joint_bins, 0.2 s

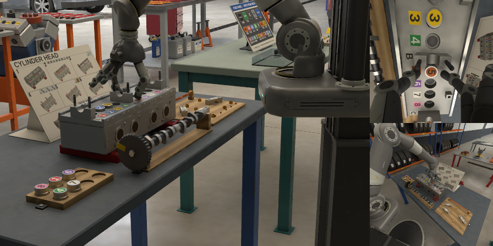R joints 13 33 -15 100 -2 52 -22, 584 -237 163, 6 -2 -100, 90 -43 6, 49, tips 0 -39 176, 30 124 158, 0 33 178, -30 122 159. Torso joints 806. Base. Camera 327 1646 614, 3 -96 -29, -100 -3 -1

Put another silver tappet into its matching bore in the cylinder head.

126 120 126 126 122 140 128 79 128 130 128 128 128 128 128 128 128 128 128 128 128 128 128 128
